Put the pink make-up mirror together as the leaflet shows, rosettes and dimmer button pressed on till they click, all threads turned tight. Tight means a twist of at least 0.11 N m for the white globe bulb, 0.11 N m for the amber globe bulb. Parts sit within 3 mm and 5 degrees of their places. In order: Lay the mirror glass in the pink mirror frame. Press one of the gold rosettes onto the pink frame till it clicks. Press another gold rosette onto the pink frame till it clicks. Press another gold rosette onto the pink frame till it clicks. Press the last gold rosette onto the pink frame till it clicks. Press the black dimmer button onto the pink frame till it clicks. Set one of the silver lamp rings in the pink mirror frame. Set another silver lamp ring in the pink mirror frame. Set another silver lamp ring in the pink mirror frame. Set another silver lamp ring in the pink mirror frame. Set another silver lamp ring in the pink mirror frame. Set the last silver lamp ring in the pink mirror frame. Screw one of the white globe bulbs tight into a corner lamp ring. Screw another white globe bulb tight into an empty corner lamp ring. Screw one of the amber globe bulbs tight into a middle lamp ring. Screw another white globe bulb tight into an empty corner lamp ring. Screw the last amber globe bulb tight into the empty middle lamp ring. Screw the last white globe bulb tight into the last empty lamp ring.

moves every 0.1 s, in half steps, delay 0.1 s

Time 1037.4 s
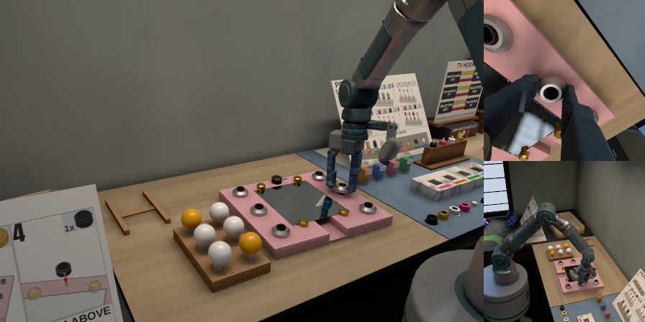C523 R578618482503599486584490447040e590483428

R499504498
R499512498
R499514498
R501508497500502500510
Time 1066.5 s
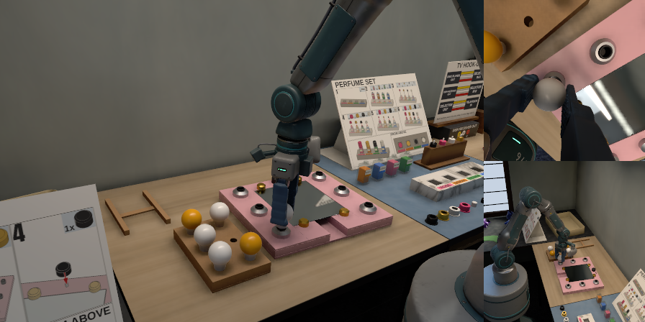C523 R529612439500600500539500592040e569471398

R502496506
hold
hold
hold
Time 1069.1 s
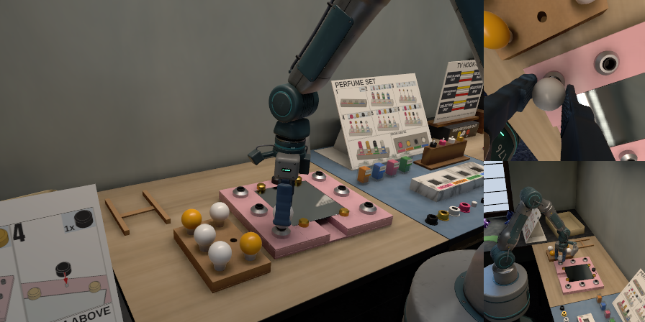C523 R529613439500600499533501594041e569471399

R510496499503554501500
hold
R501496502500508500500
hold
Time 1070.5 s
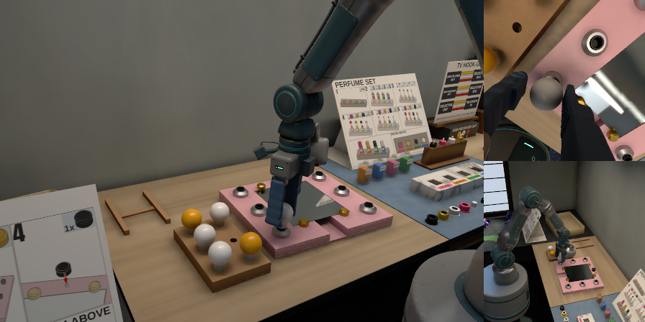C523 R530612439500600500554500584055e569471398

R502466499
R501432497
R500410496500496500500
R496412493500490500506
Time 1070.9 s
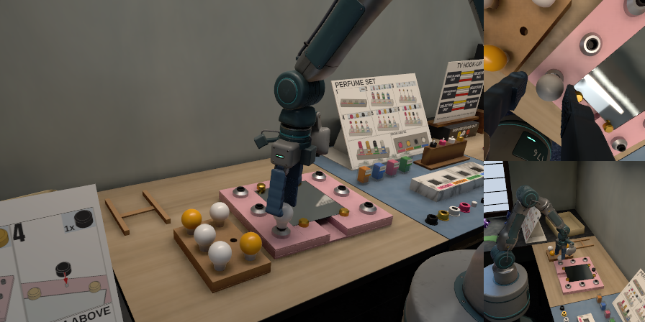C523 R530599439500600500553500585055e575466392

R484428486500476500500
R471446475500462500500
R457468462500442500500
R447486454500428500500
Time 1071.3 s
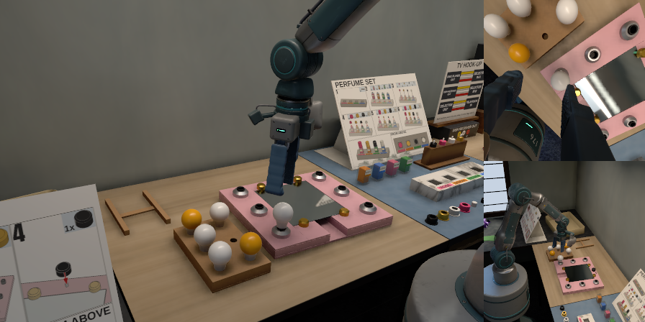C523 R524590435500600500530500595061e578463386

R440496450500420500500
R438498448500418500500
R439498447498416500500
R438498448498416502500
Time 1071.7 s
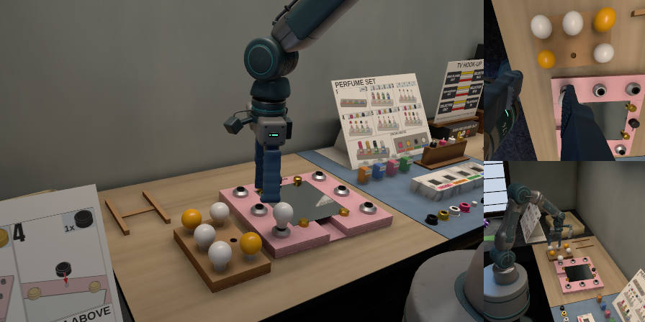C523 R511590425501600501473500596061e572464383

R440498448499418502500
R440496448499418502500
R439496446499418502500
R440498450499418502500
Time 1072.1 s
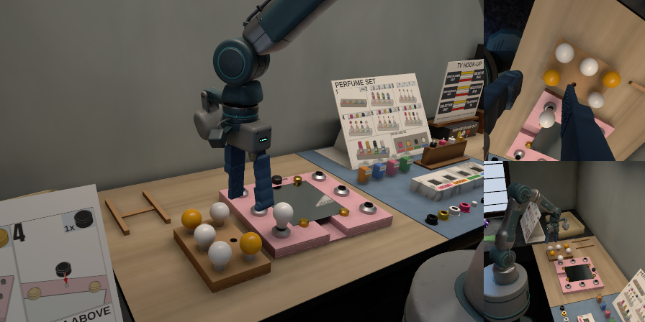C523 R498590414501600501424500565061e566466380

R447510456498428501500
R456522464498442501500
R474544477499464503500
R490558489499482503500
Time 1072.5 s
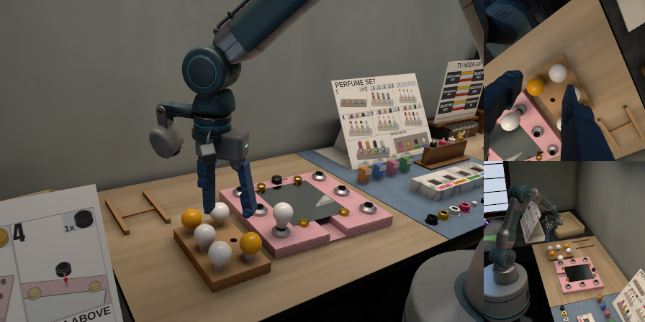C523 R489595407501600500404501527061e558470379

R499558496
R501544498
R504524499500500502500
hold
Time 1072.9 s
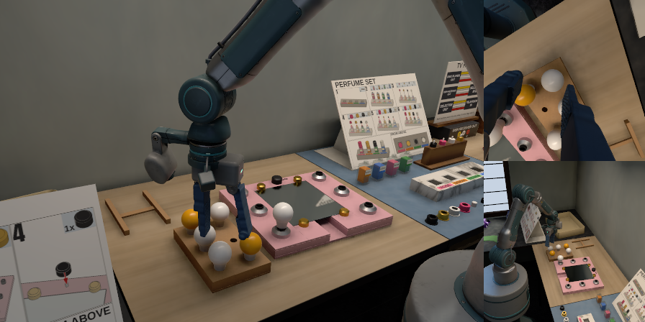C523 R489605406500600500403501525061e553474381

hold
hold
R498526499
R496552499
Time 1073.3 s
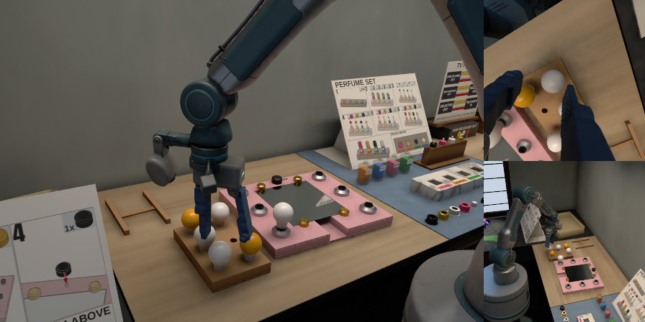C523 R488606406500600500403500525061e552474381

R498562499
R502548500
R506526499
R508508498
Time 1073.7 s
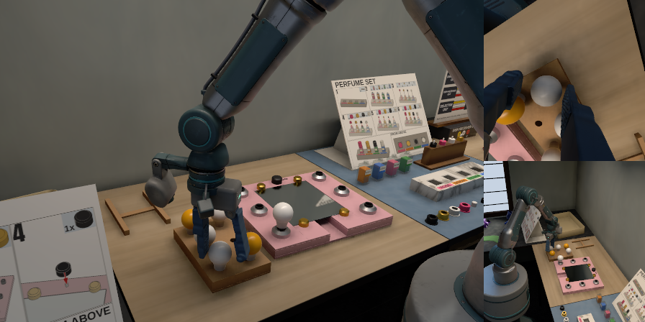C523 R488617406500600500403500525061e546479383

hold
hold
hold
R502498500500500500472
hold
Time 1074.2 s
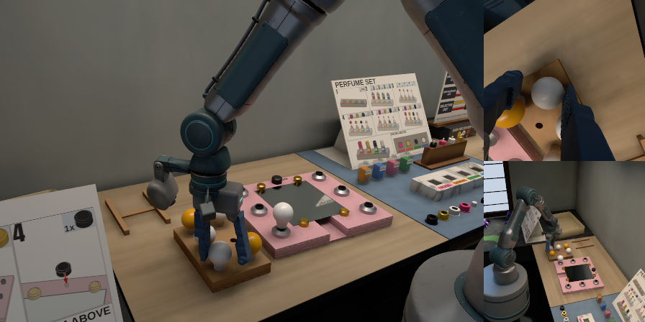C523 R488617406500600500403500525058e546479383

hold
R504496499
hold
hold
hold
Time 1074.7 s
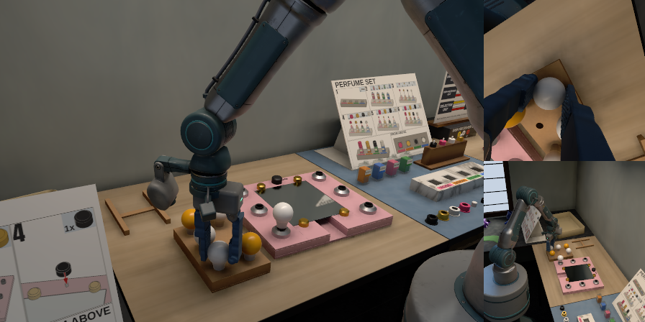C523 R489617406500600500403500525041e546479383

hold
R501466498
R502434500
R504410499
R506410500500498500500
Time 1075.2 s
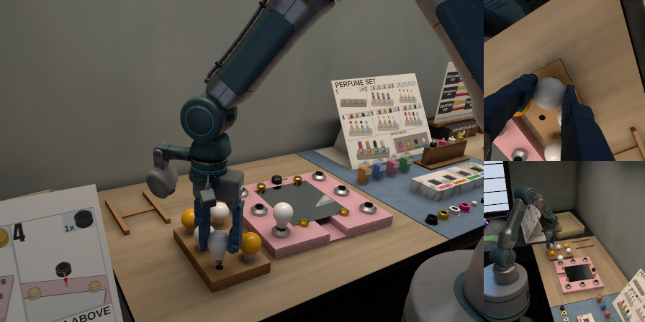C523 R489607406500600500403500525041e552474381

R514416507500490500500
R526428514500482500500
R547446524500468498500
R565462533500454498500
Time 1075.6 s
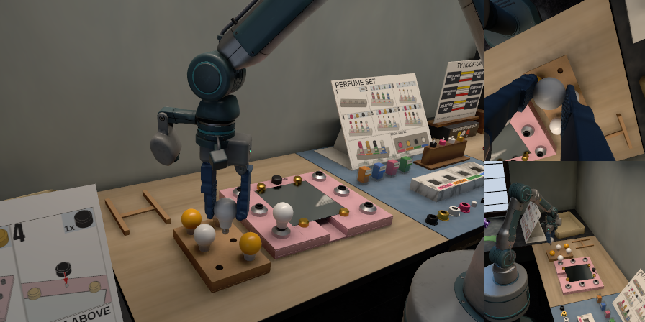C523 R495591410500600500400500508041e562468379

R584480542500442500500
R595490549500434500500
R602496554502430500500
R603498554502428498500
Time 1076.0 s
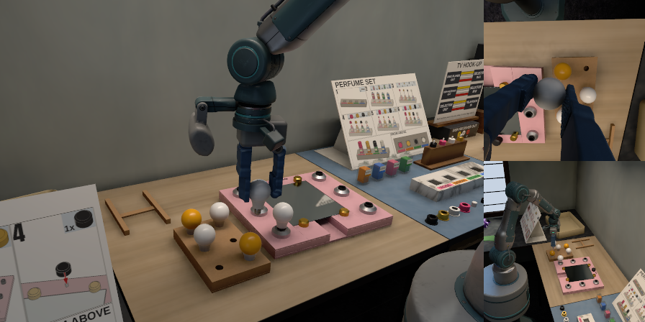C523 R514590420499600500408499462041e574463380

R604498554503428499500
R603498553501426498500
R603498554501426498500
R603498555501428498500
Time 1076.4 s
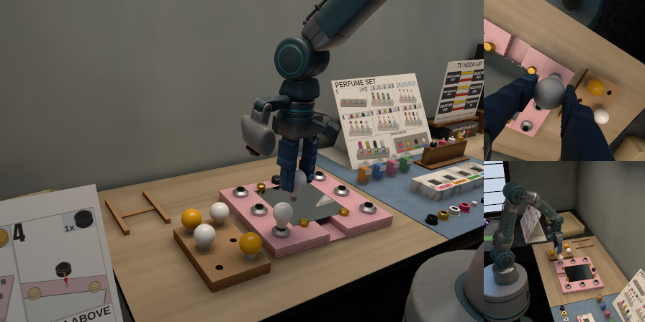C523 R532589429499600499434499425041e584461381

R604498555503428497500
R602498554503428498500
R603498553504428498500
R602498555501428497500
